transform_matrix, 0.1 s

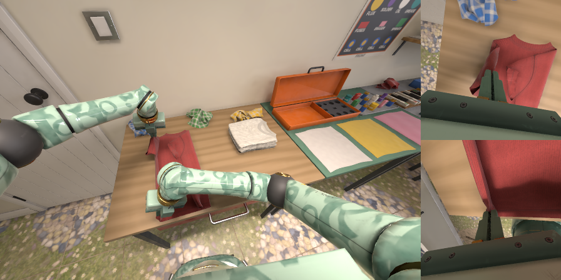R 316 140 824, -6 41 -91, 13 -90 -42, 3. L 624 181 900, 23 17 -96, 14 -98 -15, 2. Base. Head -8 48. Camera 154 -11 1347, 66 -9 -74, -14 -99 0
right matrix: 0.990 0.126 -0.058 0.316 0.139 -0.900 0.414 0.140 0.000 -0.418 -0.908 0.824; gripper: 0.003
left matrix: 0.964 0.138 0.227 0.624 0.099 -0.980 0.175 0.181 0.247 -0.146 -0.958 0.900; gripper: 0.002
base: 0.000 0.000 0.000
head: -0.139 0.837

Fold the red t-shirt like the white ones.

right matrix: 0.990 0.126 -0.058 0.316 0.139 -0.900 0.413 0.140 0.000 -0.417 -0.909 0.824; gripper: 0.006
left matrix: 0.964 0.138 0.227 0.624 0.099 -0.980 0.174 0.180 0.247 -0.146 -0.958 0.900; gripper: 0.005
